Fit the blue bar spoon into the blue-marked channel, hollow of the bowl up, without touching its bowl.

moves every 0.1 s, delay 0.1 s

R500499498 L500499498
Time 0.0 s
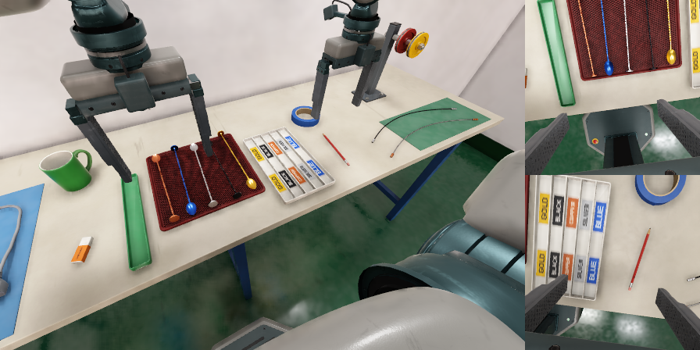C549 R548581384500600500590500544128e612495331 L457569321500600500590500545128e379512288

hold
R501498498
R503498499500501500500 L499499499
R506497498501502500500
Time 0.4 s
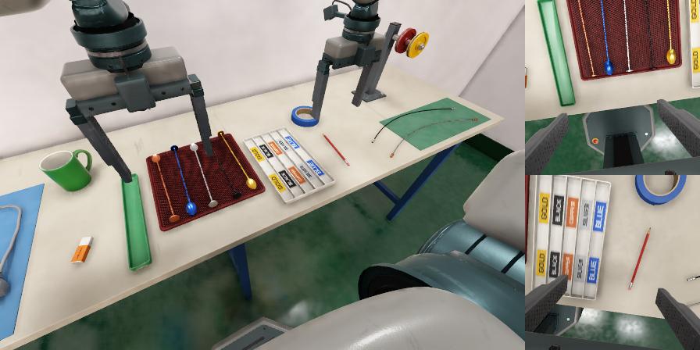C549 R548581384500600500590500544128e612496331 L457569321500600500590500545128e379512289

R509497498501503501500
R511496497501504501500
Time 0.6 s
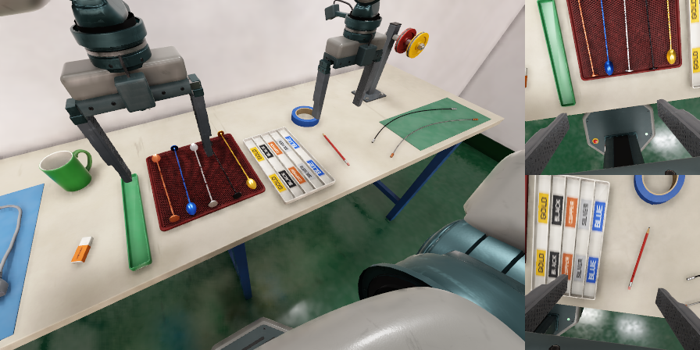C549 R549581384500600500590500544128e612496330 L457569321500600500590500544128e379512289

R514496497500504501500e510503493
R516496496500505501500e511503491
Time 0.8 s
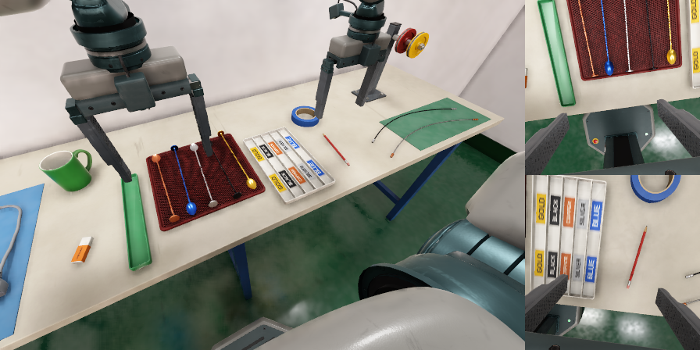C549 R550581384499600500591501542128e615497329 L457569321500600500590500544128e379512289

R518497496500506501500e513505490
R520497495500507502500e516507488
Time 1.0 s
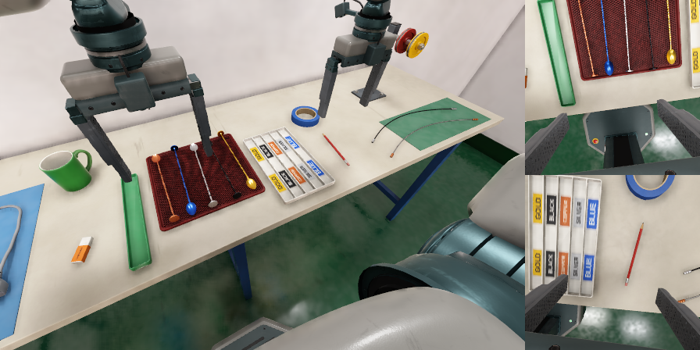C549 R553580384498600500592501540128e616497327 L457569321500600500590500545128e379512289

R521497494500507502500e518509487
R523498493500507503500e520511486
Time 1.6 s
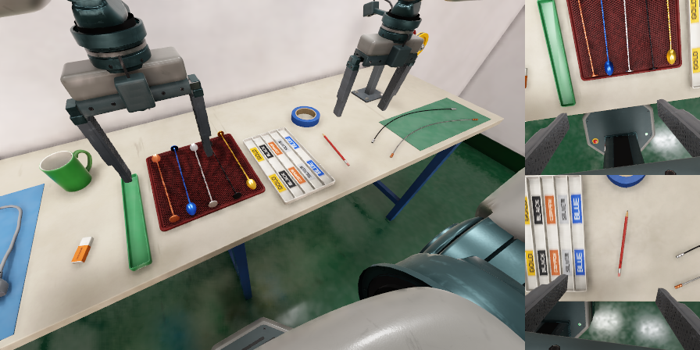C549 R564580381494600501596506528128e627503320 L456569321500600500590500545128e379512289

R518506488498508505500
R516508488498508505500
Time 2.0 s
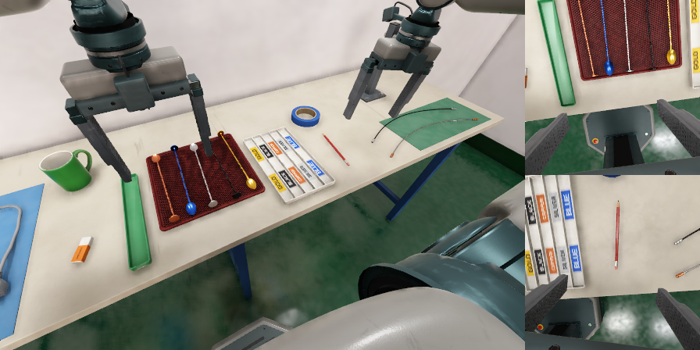C549 R570582378488599500598512519128e635511314 L456569321500600500590500544128e379512289

R505514487497506506500e516535494
R501515488496505506500e514537497
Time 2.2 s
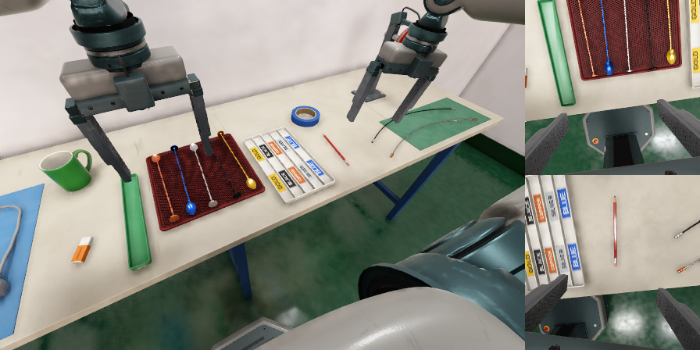C549 R572584376485599499598515514128e638516312 L456568321500600500590500544128e379512289

R497516488496504506500e512540500
R493516488496503506500e509539502
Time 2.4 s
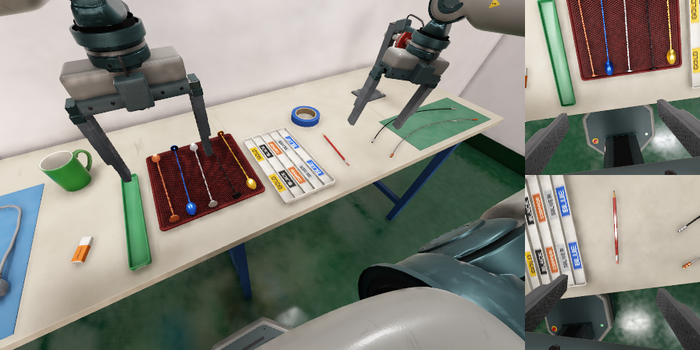C549 R572587375481598498598519511128e640522311 L456569322500600500590500545128e379512289

R489515489496502506500e506539505
R484515489496501506500e503543509
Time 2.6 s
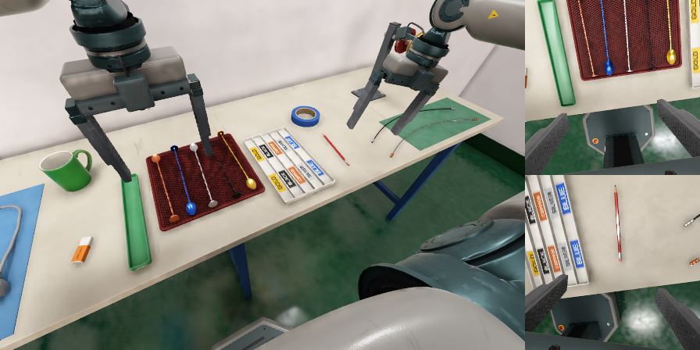C549 R571590373477597496597523508128e642528311 L456569322500600500590500544128e379512289

R480514490496499506500e500542512
R476513491497498505500e497542516
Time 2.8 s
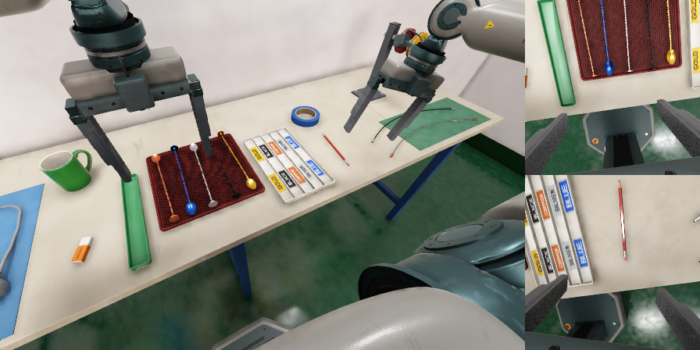C549 R569592371474596494596527507128e643534312 L456569322500600500590500545128e379512289

R473511492497498505500e494539518
R471509493497497504500e491540520
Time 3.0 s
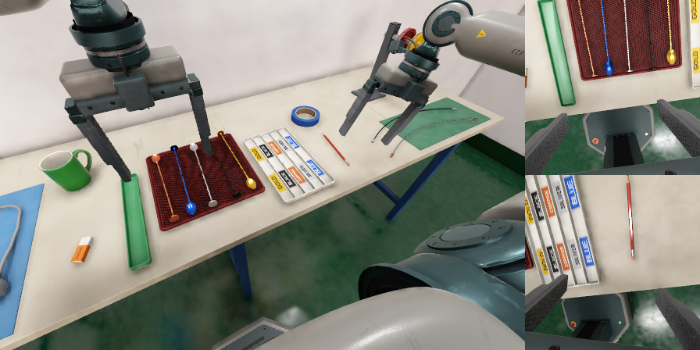C549 R566595370471595492595530507128e643540314 L456568322500600500590500545128e379512289

R469507493498496504500e488536523
R467505494498495503500e485532525 Le500500501
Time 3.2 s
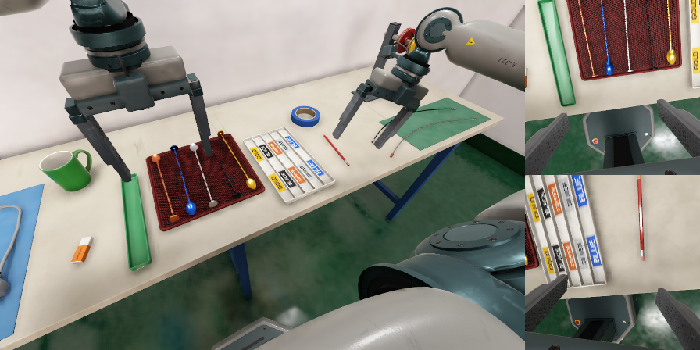C549 R561597369468594490594532508128e642546316 L456569322500600500590500545128e379512289

R465503494499494503500e482527527
R464501495499494502500e479524529
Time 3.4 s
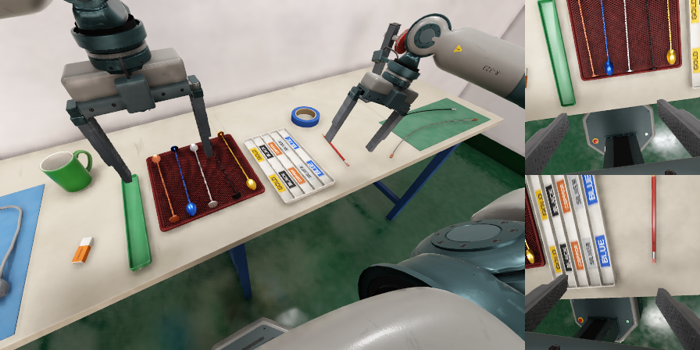C549 R556598368467594488593534510128e640552320 L456569322500600500590500545128e379512289

R462498495500493501500e478519530
R464496495500493500500e475514531
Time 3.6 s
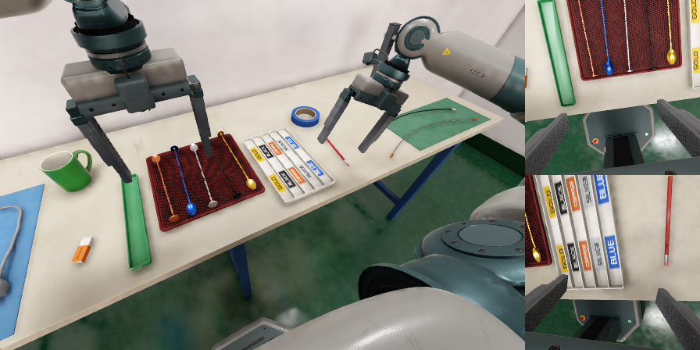C549 R550599368466593486593536513128e637555324 L456569321500600500590500544128e379512289

R466494495501493499500e476510529
R467493495501493499500e474507529
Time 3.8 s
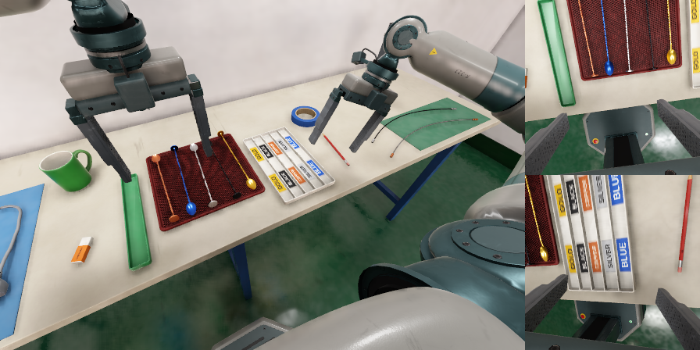C549 R545598367467593485592536516128e633558329 L456569321500600500590500545128e379512288

R469492495502493498500e477503526
R471491495503494498500e476500525
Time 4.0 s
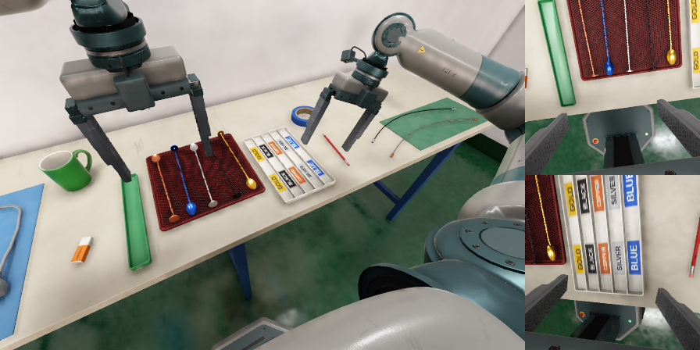C549 R539597366468593484592535520128e629559334 L456569321500600500590500545128e379512288

R473490495503494498500e476498524
R474489496503494497500e477496523
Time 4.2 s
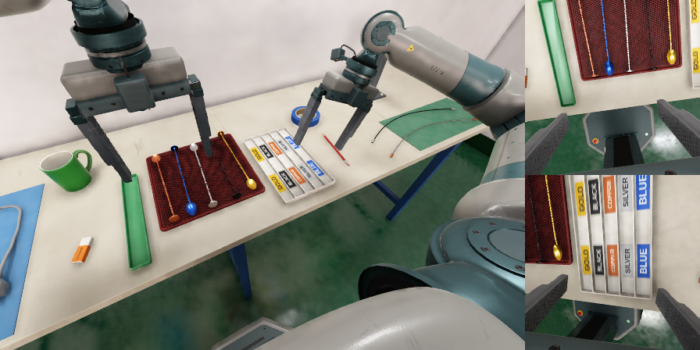C549 R534596366470594484591534524128e625559338 L456569321500600500590500545128e379512288

R476489496503494497500e477495522
R478489496504494497500e477491520
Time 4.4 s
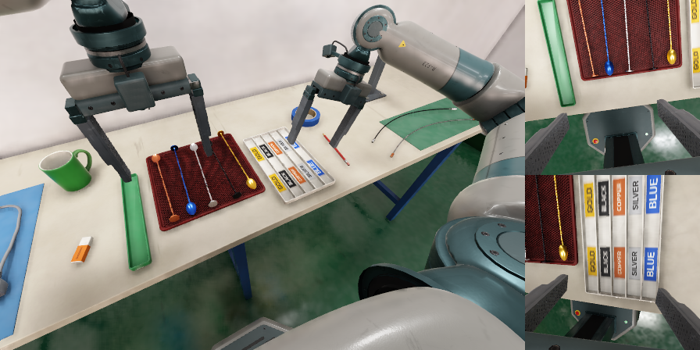C549 R530594365472595484591532528128e622558342 L456568321500600500590500544128e379512288

R481490496504495497500e480490517
R483490497504496497500e482489515
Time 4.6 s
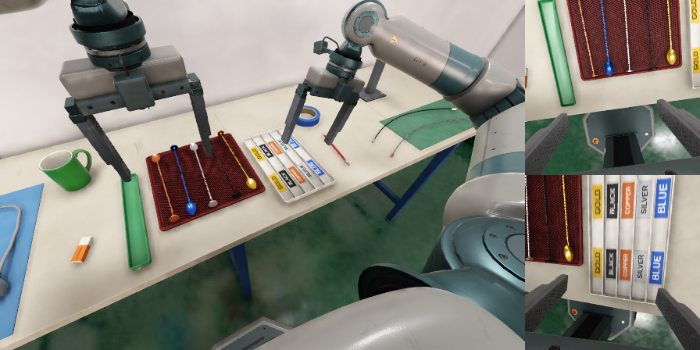C549 R526593365474595485590530531128e618557345 L456568321500600500590500544128e379512288

R485491497503496497500e483492514
R487491497503497497500e483492513
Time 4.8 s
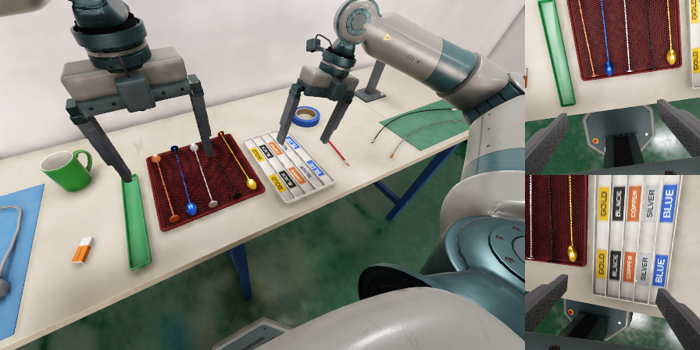C549 R524592365476596487590527534128e615555348 L457569321500600500590500545128e379512288

R489491497503497497500e485491511
R491492497503497498500
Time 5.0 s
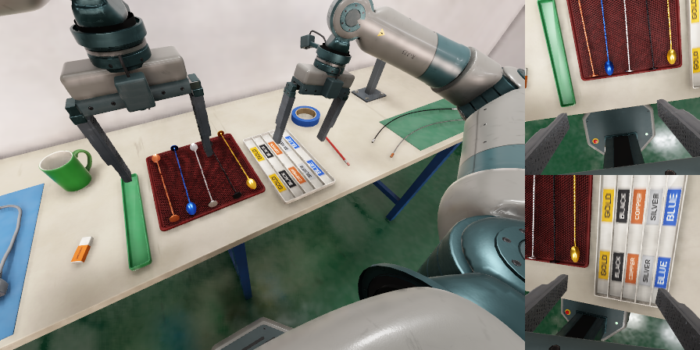C549 R521590364478597488590525537128e612554350 L457568321500600500590500545128e379512288

R493493498502498498500
R494495498502498499500
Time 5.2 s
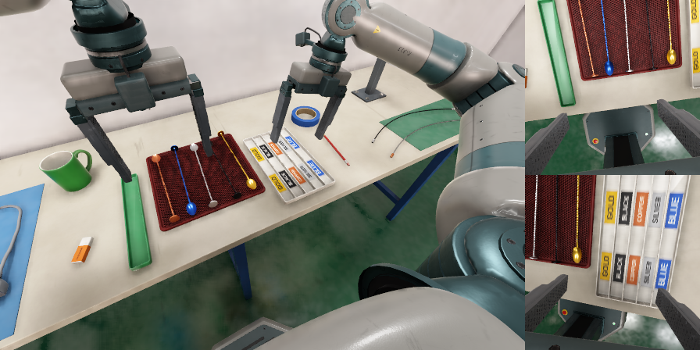C549 R520589364480597489589523538128e610553351 L457569321500600500590500545128e379512288

R495496498
hold
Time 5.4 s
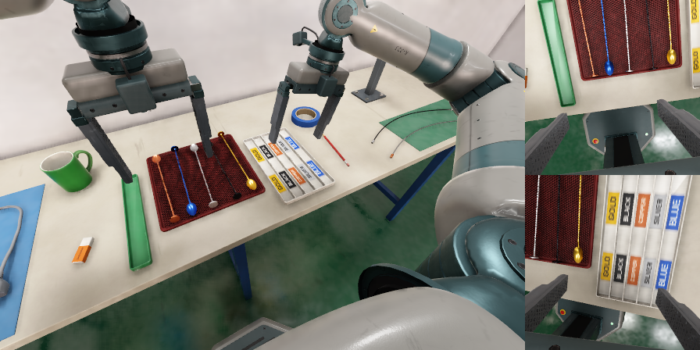C549 R519589364481598490589522540128e609552352 L457569321500600500590500545128e379512289

hold
R499498499
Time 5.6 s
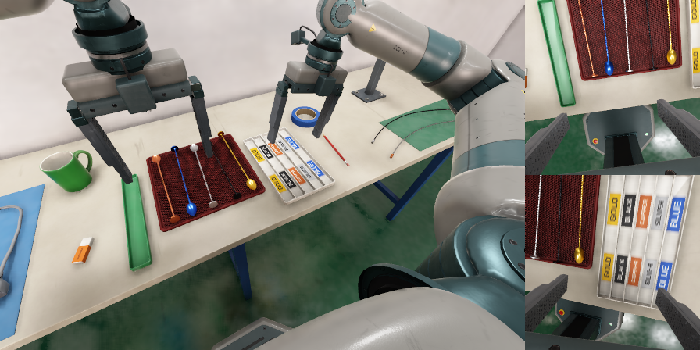C549 R518589364481598490589521540128e608552352 L457569321500600500590500544128e379512289

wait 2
R500499499500500499500
R500499498500500499460
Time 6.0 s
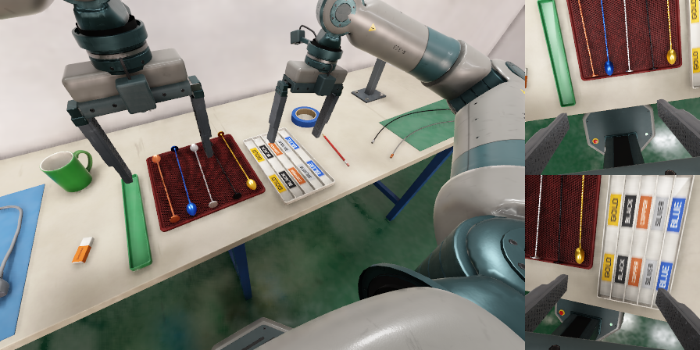C549 R518588364481598490589521540128e608552353 L457569321500600500590500545128e379512289

R495499497500500499460e495497504
R488500495501500499460
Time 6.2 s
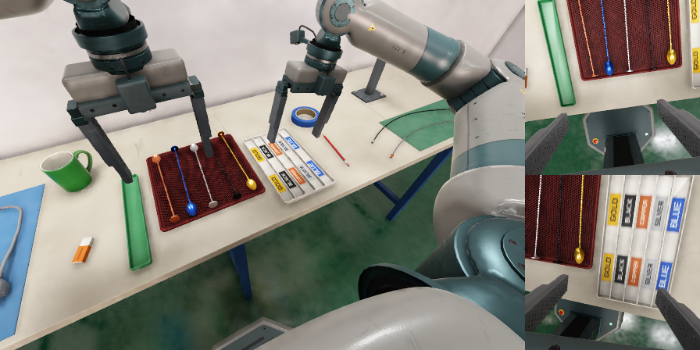C549 R518588364481598490589521540113e608552353 L457569321500600500590500545128e379512289

R474503492501500499460
R458505488502500498460
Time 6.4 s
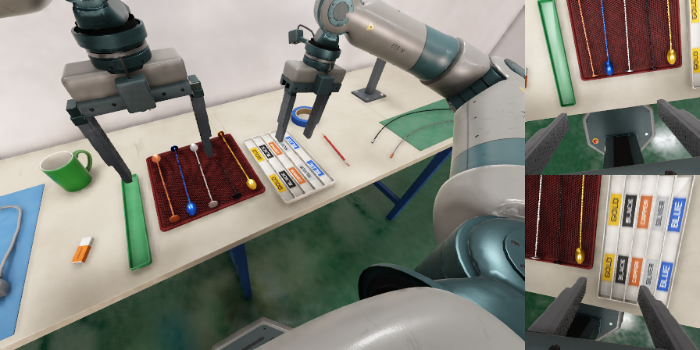C549 R518588364482598490589521540075e607551353 L457569321500600500590500545128e379512288

R445508484502500497482
R438510482502500496500
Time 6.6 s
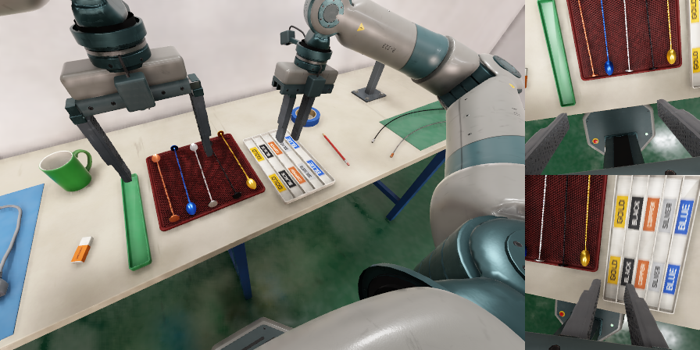C549 R511589362483598491589520540033e602551357 L456568321500600500590500544128e379512288

R436511481503500495500e429499528
R436512481503500495500
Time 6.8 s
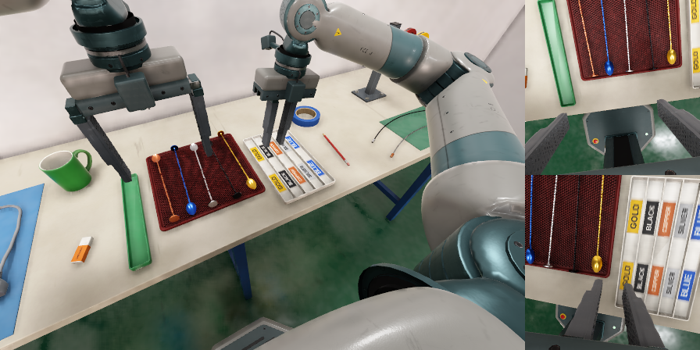C549 R502590360485599492590517541030e592551362 L457569321500600500590500544128e379512288

R436513481503500494500
R436514481503500494500
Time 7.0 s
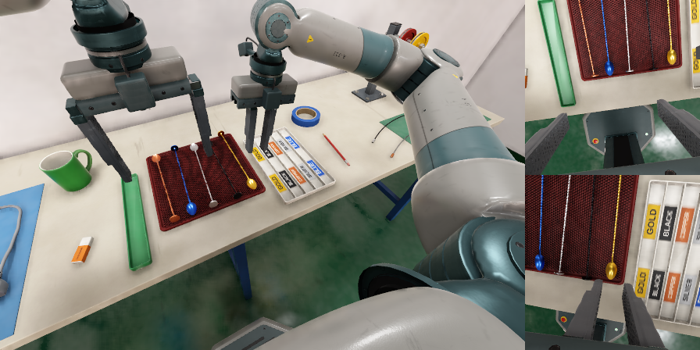C549 R491593357488599494590513541030e580551366 L457569321500600500590500545128e380512288

R436516481503500495500
R436518481504500495500e425492505 Le499502500
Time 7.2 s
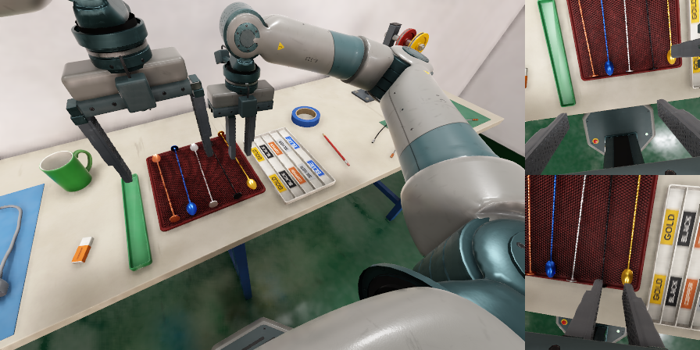C549 R481595354492600495591509541030e567551369 L457569321500600500590500544128e380512289

R438521481503500496500e429490501
R439524482503500496500e430491497
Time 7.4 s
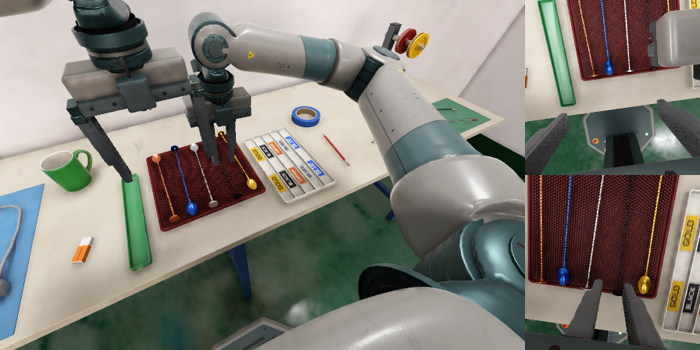C549 R470598351495600497591506541030e554551370 L457569321500600500590500545128e380512288

R445526484502500497500e438503495
R451531486503502495500
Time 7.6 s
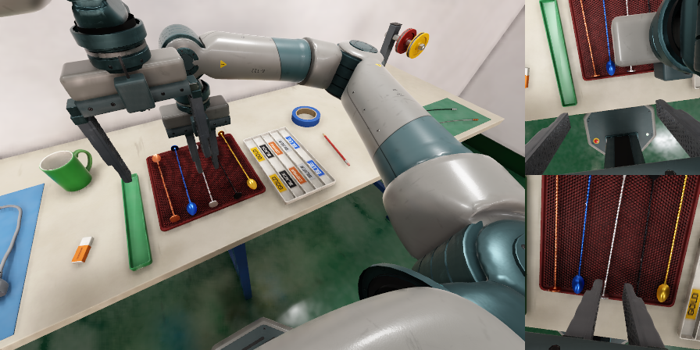C549 R461601349496600497590505543030e544549370 L455569321499600499589501545124e379512288

R462532489
R472529490
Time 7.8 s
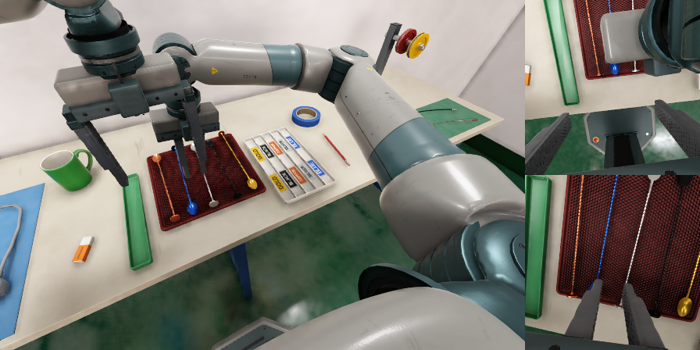C549 R455603347491599494588511546030e541552370 L454570320500600499589501546122e378513288

R482524492
hold
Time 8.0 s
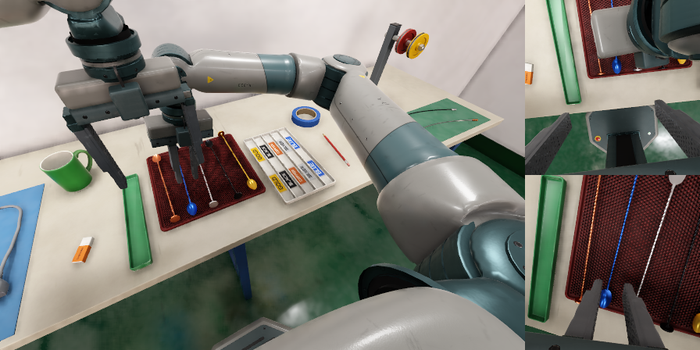C549 R448608346486598490586517549030e539556370 L455571319499600498589502546126e378513288

hold
R501500500
